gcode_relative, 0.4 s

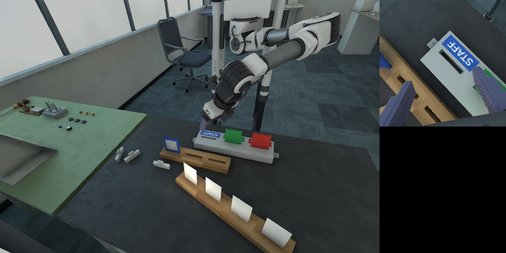R 706 -77 135, -26 -35 -90, -79 61 0, 75. Base. Camera 1205 16 523, -74 -27 -62, -27 96 -9

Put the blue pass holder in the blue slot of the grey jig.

G91 G1 X8.6 Y-21.9 Z1.8 A-0.3 B-0.2 C16.4 S75.3
